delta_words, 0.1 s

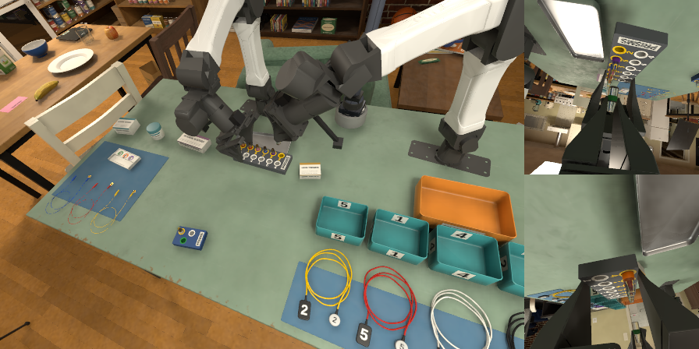R -121 520 479, 54 81 -22, 41 -2 91, 60. L -15 449 449, -68 65 34, -43 2 -90, 11. Camera 1405, -11 79 60, 99 13 0

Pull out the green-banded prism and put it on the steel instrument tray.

R left 1 close 10 L away 1 close 10
